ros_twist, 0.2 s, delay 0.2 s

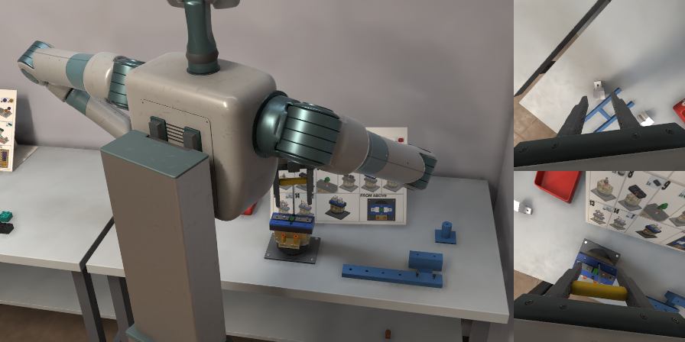R 401 20 1011, 1 -1 -100, 63 -78 1, 79. L 229 437 914, 0 0 -100, 98 -21 0, 52. Base. Camera -837 -801 2019, 68 52 -52, 59 -81 -4

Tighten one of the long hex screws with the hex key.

right_twist: {linear: {x: 0.000, y: 0.000, z: 0.000}, angular: {x: 0.01, y: 0.00, z: -2.21}}
right_gripper: {position: 0.069}
left_twist: {linear: {x: 0.000, y: 0.000, z: 0.000}, angular: {x: 0.00, y: 0.00, z: 0.00}}
left_gripper: {position: 0.052}
cmd_vel: {linear: {x: 0.000, y: 0.000}, angular: {z: 0.00}}
